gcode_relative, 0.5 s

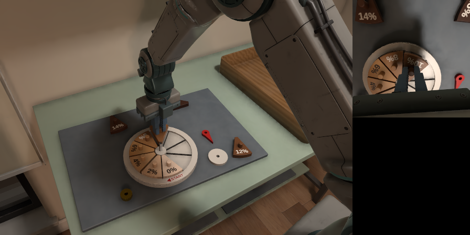R 583 31 69, 0 -1 -100, 0 -100 1, 12. Base. Camera 110 333 639, 58 -44 -69, -59 -81 3

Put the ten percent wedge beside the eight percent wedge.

G91 G1 X-0.3 Y0.6 Z-11.3 A0.0 B0.0 C0.0 S0.0
